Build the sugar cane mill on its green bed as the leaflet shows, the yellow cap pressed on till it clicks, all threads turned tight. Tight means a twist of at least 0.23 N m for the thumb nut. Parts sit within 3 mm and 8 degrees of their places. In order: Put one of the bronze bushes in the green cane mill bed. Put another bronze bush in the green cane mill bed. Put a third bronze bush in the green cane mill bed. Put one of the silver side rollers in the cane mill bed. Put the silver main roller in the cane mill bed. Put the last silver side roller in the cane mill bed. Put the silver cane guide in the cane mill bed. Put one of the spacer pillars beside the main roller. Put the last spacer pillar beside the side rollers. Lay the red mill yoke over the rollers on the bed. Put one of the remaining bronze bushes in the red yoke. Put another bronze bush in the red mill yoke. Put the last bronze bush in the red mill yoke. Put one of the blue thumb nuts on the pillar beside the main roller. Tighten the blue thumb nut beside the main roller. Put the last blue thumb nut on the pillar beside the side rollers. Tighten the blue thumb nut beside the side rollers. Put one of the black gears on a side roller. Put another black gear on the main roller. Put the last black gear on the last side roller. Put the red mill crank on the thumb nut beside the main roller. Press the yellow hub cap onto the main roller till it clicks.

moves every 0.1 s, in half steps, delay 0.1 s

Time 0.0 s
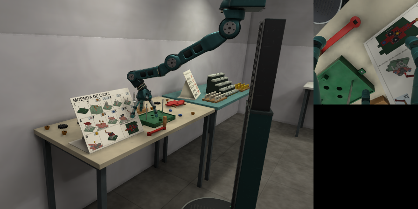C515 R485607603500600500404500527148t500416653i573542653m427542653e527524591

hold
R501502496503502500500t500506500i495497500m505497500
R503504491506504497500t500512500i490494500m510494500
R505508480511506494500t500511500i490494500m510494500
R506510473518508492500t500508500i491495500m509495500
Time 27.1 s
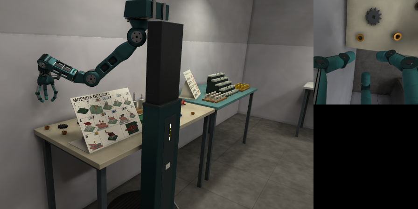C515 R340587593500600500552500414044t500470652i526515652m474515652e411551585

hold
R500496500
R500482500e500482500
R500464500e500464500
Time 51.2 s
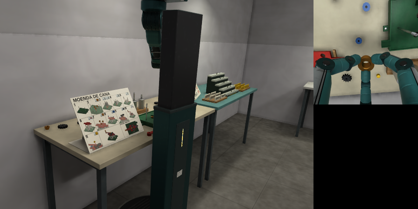C515 R534580709500600501404500473022t500481651i517510651m483510651e504529640

R497502503
Ri466479473
hold
Ri466479473
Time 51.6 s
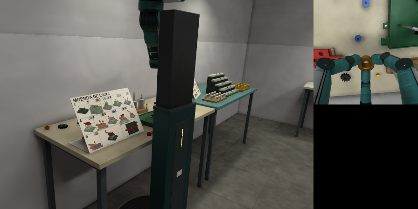C515 R531581710500600500404500473022t500481651i517510651m483510651e503529641

Ri466479473
Ri466479473
Ri466479473
Ri466479473
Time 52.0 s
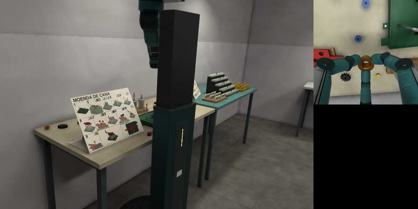C515 R531581711501600500404501473022t500481651i517510651m483510651e503529640

R500500494i466479473
R493504489i466479473
R476512482500502500500i466479473
R462520474498504499500i466479473
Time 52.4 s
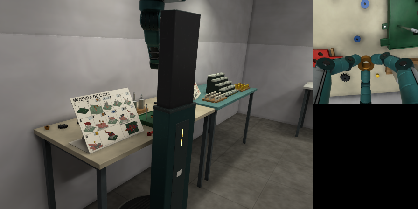C515 R531582709500600500404500473022t500481651i517510651m483510651e503529640

R449528461498504499500i466479473
R442534451498506499500i466479473
R438538443500506500500i466479473
R438538443500506500500i466479473
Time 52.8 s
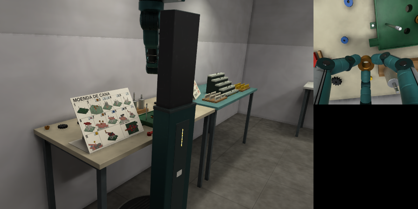C515 R519588700501600500403501477022t500481651i517510651m483510651e497537632

R438540443498506499500i466479473
R440540444498506499500i466479473
R443542440500506500500i466479473
R448544440500506500500i466479473
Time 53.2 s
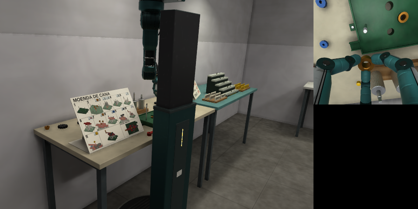C515 R506597688502600499402501481022t500481651i517510651m483510651e492544621

R456552438499506502500i466479472
R469558438499506502500i466479472
R484566445499504502500t500526485i466479473
R495568456499504502500i466479473
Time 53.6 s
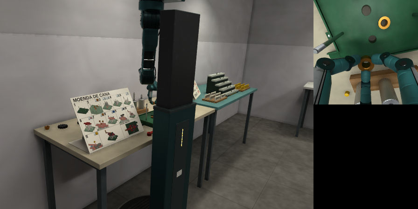C515 R498608675501600500401501485022t500481651i517510651m483510651e489550608

R499558470i466479473
R500540487i466479473
R501520498i466479473
R500506500502500501500i466479473
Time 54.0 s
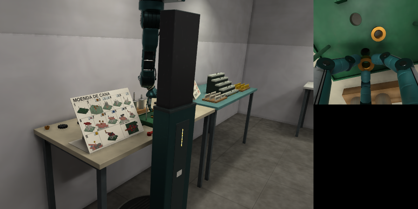C515 R498619670500600499401500487022t500481651i517510651m483510651e489551603

Ri466479473
Ri466478473
R500500500i466478473
R502510501i466478473
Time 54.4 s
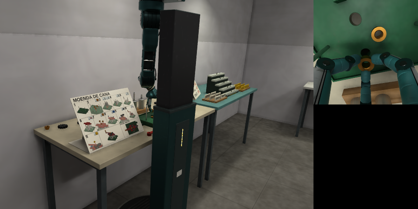C515 R498620669500600500401500487022t500481651i517510651m483510651e489552603

R503522499i466478473
R503530499i467478473
R503534499i467478472
R500528500i467478473
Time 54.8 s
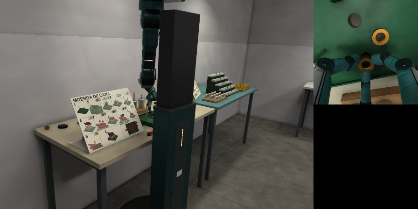C515 R498625669500600500401500487022t500481651i517510651m483510651e489551603

R500520500i467478473
R500510500i467478473
Ri467478472m533480474
Ri467478472m533480474
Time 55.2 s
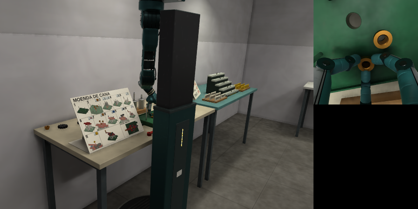C515 R498628669500600500401500487022t500481651i517510651m483510651e489551605

Ri467478473m533480474
Rt500523488i471481478m529482479
Rt500510496i486491493m514492493
R501502498t500499500i500500501m500500501
Ri501500500m499500500
R501502498t500499500i501501500m499501500
R496492499498498499500t500499499i501501499m498501499
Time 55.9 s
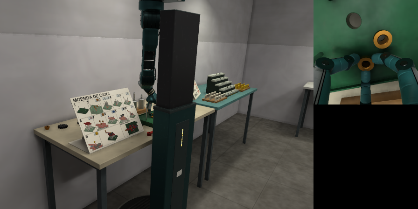C515 R498628669500600500401500487026t500479651i519511652m482510652e489551604

R492480498498496499500t500496500i503502500m496502500
R477462493500492500500t500492500i506504500m493504500
R459448485503486499500t500494501i506503501
R439438481503478499500t500496501m496502501
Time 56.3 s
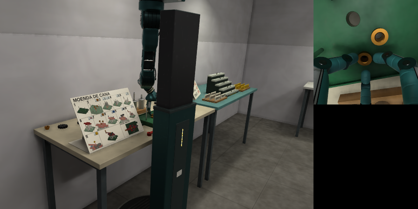C515 R496624669500600500401500484034t500474651i522513651m478513651e489552602

R424434476503470499500
R414434473503468499500
R410436472503466499500
R410436472503466499500
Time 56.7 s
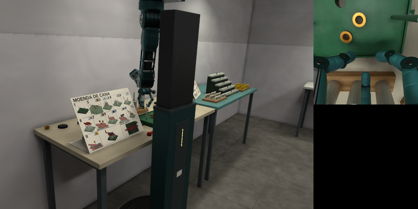C515 R481610664502600503406503465043t500470652i525515652m474515652e487553595

R410436472502466501500
R408438471502466501500
R408438471503466499500
R409438470503466499500
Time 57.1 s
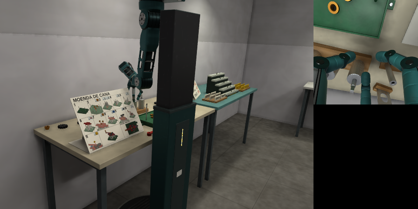C515 R462596658502600506418505443043t500470652i526515652m474515652e484553592

R410440468502466501500
R411440464504466501500
R411438462504466501500
R414440461504466501500
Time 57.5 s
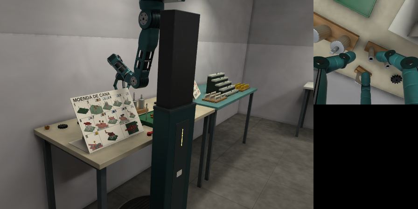C515 R446585652501600508432507427043t500470652i526515652m474515652e477552593

R414440461504466501500
R414442459504466501500
R412442458506466502500
R415442457506468502500
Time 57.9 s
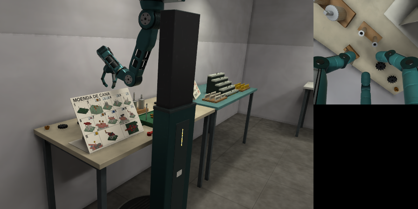C515 R427572643498599512453510413043t500470652i526515652m474515652e467550593

R416442453506468502500
R417442451506468502500
R419442450504468501500
R422440448504470501500
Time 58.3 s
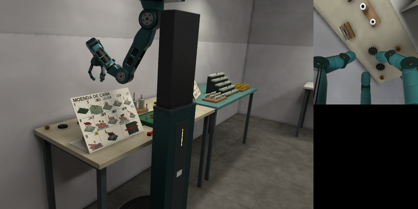C515 R407558632494598517478515404043t500470652i526515652m474515652e455545591

R422438447503470503500
R425436445503472503500
R427436444502472501500
R430436443502474501500
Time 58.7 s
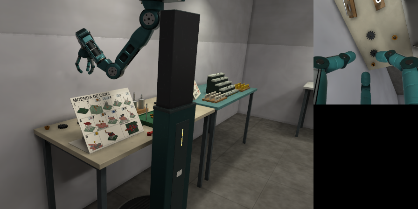C515 R390545621489598518499518402043t500470652i526515652m474515652e442538587

R432434441501474503500
R440438444499476502500
R450444451500480500500
R464456462500486500500
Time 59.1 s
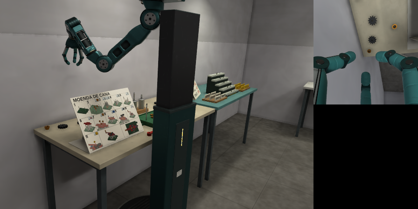C515 R377532610486598517516519403043t500470652i526515652m474515652e430528581

R477470474499490502500
R489486488
R497494497
hold
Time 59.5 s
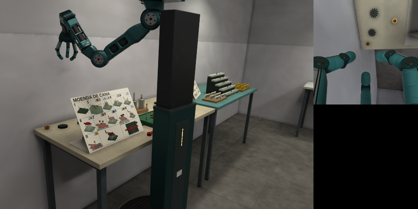C515 R370524602485598515525519405043t500470652i526515652m474515652e425522578

R500500500500498500500
hold
R500500500500500500500
B507500505
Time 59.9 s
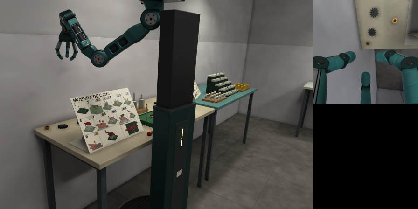C515 R370524602484598515526519405043t500470652i526515652m474515652e425522578

B521500514
B537501521
B547500522
B548500522
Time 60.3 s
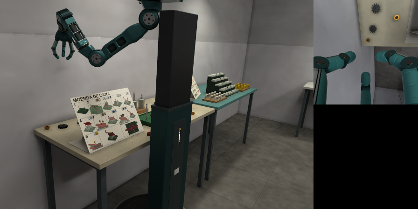C515 R364523599483597515531519407043t500470652i526515652m474515652e418522579

B541500521
B527499514
hold
hold
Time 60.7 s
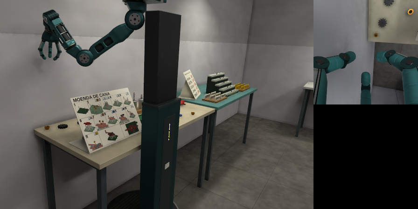C515 R344525602484598512537518409043t500470652i526515652m474515652e404522584

B496500501
B491500498
hold
hold
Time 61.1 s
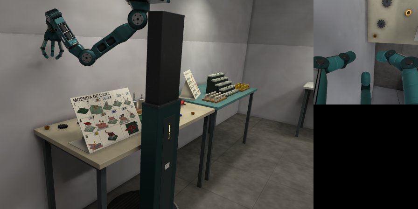C515 R349524602483598513535519408043t500470652i526515652m474515652e406522584

hold
hold
hold
hold
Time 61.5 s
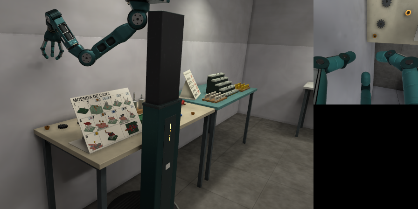C515 R349524601483598513536519408043t500470652i526515652m474515652e407522583

hold
hold
hold
hold
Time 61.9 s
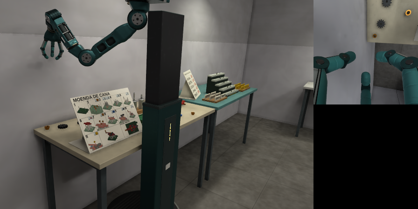C515 R349524601483598513536519408043t500470652i526515652m474515652e407522583

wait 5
R500502500
R500510500e500512500
R500526500e500526500
R500540500e500540500
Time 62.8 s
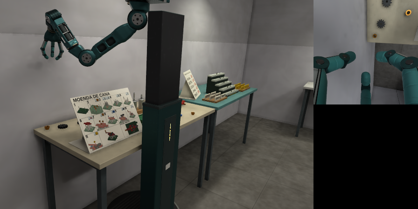C515 R349525601483598513536519408043t500470652i526515652m474515652e407523583

R500550500e502548501
R500556500e504552500
R500548500e502548501
R500544500e500544500
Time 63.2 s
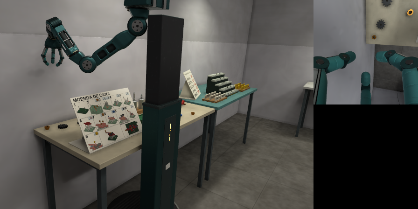C515 R349535601483598513535519408043t500470652i526515652m474515652e407533583

R502544501e502544501
R502544501e502542501
R500540500e500540500
R500538500e498538499
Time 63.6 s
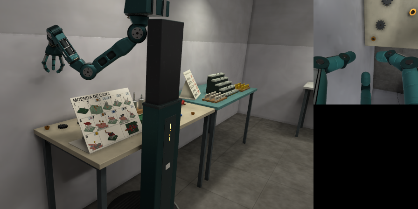C515 R349545602483598513536519408043t500470652i526515652m474515652e408542583

R500538500e498540499
R500534500e496538500
R500524500e494528499
hold
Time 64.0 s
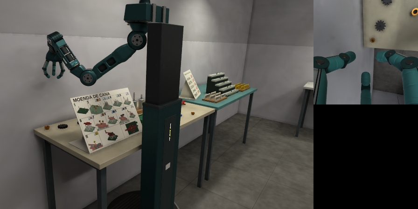C515 R349553601483598513536519408043t500470652i526515652m474515652e407550583

hold
hold
hold
hold
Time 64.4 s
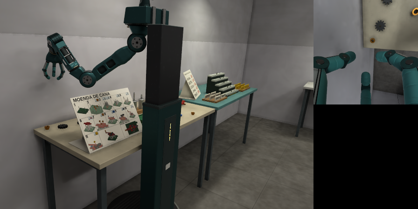C515 R349554601483598513536519408043t500470652i526515652m474515652e407552583

R492512499499500497500
R484526497497500497500
R475546493496500494500
R467564490495500491500
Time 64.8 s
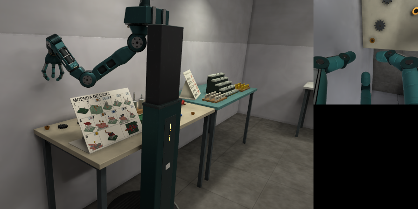C515 R347556601484598512536517408043t500470652i526515652m474515652e407552583

R464582489493500491500
R464594489493500491500
R472602490492500492500
R480604491492500494500
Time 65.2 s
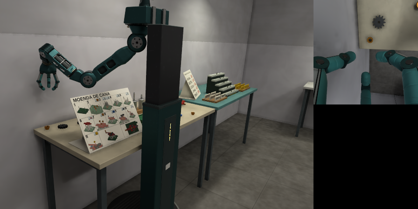C515 R340573599492599508537511408043t500470652i526515652m474515652e407553584

R488606493493500495500
R491606492495498496500
R491606492495498496500
R492606492495498496500
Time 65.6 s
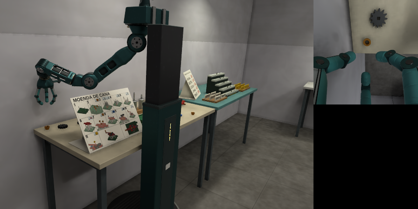C515 R337595597497600504538505407043t500470652i526515652m474515652e409555585

R493598495494500498500
R493586495496500498500
R495562496
R499538497
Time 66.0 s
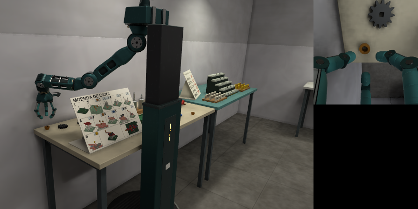C515 R336617595500600500538500408043t500470652i526515652m474515652e408554585

R500518500
R500506500
hold
hold
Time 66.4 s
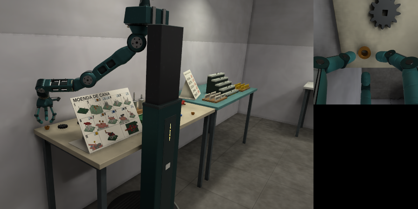C515 R335622595500600500538500408043t500470652i526515652m474515652e407552585

R499514502498490499500
R498528504498482499500
R500538504500486500500
R498540504500494500500
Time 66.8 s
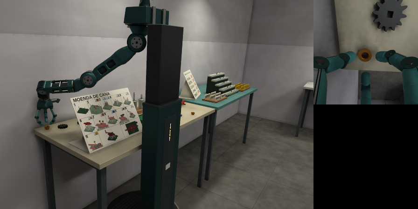C515 R335626595500600500545499411043t500470652i526515652m474515652e407553586

R499532502
R498520499
hold
R500502500
